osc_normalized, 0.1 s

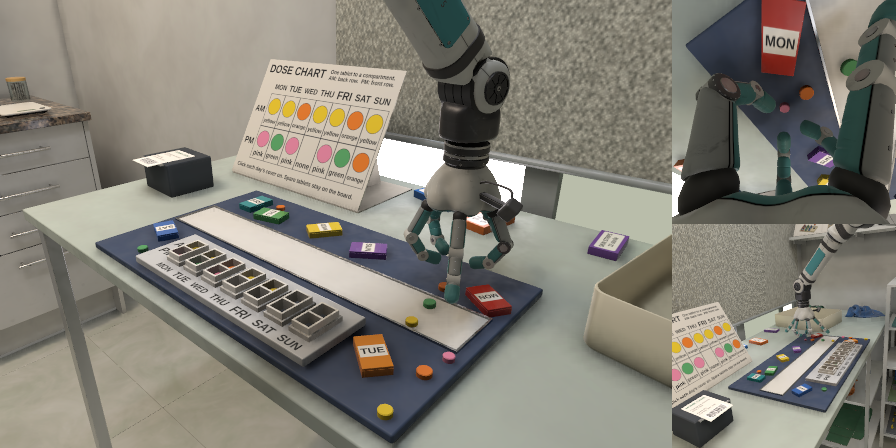R 707 -98 42, -1 0 -100, -28 96 1, 41, tips 0 -29 133, 110 -35 132, 16 23 133, -17 23 133, -112 -36 130. Base. Camera 151 -470 383, 61 69 -40, 75 -66 -1

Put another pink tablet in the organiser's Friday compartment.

[-0.001, 0.001, -0.002, 0.000, 0.000, 0.000, 0.49, 0.000, 0.000, 0.000, 0.000, 0.000, 0.000, 0.000, 0.000, 0.000, 0.000, 0.000, 0.000, 0.000, 0.000, 0.000, 0.000, 0.000, 0.000]
